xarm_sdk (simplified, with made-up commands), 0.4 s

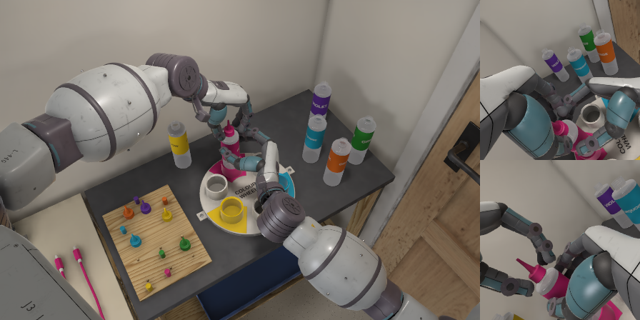R 771 125 936, 73 66 -20, 67 -74 -1, 39, tips 21 28 153, 34 88 154, 9 88 154. L 777 131 991, -2 0 -100, -46 89 1, 34, tips 21 -31 153, 34 -85 155, 9 -85 155. Base. Camera 129 215 1757, 58 -10 -81, -18 -98 -1
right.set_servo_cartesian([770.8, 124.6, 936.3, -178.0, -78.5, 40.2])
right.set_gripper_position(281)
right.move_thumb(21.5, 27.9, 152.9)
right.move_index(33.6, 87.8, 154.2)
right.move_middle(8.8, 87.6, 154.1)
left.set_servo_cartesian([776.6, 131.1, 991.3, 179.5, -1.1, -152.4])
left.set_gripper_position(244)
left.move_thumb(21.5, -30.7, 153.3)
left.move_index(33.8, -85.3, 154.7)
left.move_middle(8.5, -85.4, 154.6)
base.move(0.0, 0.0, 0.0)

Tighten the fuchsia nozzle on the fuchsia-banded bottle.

right.set_servo_cartesian([770.8, 124.5, 936.1, -177.9, -78.5, 40.1])
right.set_gripper_position(174)
right.move_thumb(23.6, 53.8, 146.0)
right.move_index(32.3, 74.9, 151.2)
right.move_middle(8.2, 75.7, 150.3)
left.set_servo_cartesian([776.6, 129.6, 991.1, 179.6, -1.3, -127.1])
left.move_thumb(21.4, -30.9, 153.3)
left.move_middle(8.5, -85.5, 154.7)
